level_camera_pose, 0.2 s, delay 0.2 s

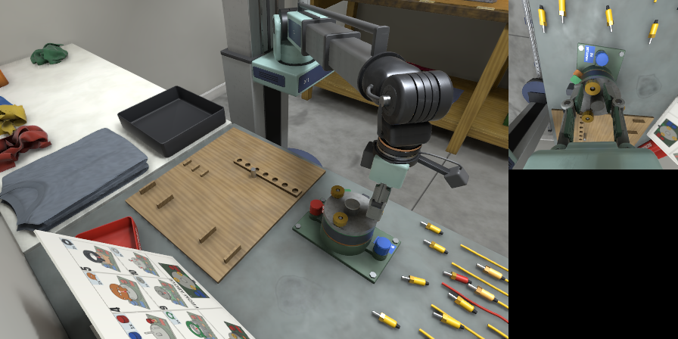R 210 448 372, 0 100 0, -54 0 -84, 35. Camera 581, -4 68 74, 100 6 0
R553612343500600500446500416035

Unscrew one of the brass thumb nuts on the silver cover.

R552615343500600500410500456035
